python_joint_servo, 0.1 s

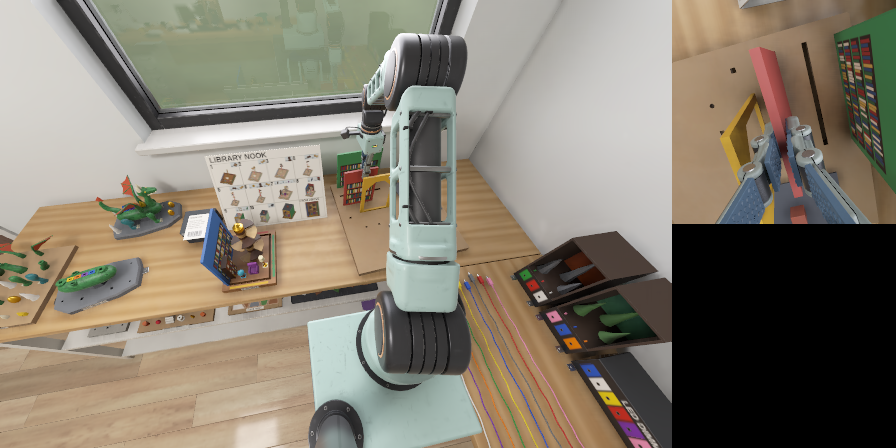R joints 11 49 3 76 -3 55 -102, 619 -99 974, -1 0 -100, 100 8 -1, 7. Torso joints 444. Base. Head -10 55. Camera -9 123 1570, 56 -10 -82, -17 -99 0
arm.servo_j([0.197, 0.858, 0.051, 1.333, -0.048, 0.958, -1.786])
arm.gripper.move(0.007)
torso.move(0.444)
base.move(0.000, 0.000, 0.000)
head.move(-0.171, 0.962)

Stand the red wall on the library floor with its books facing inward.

arm.servo_j([0.197, 0.842, 0.052, 1.333, -0.048, 0.973, -1.786])
arm.gripper.move(0.000)
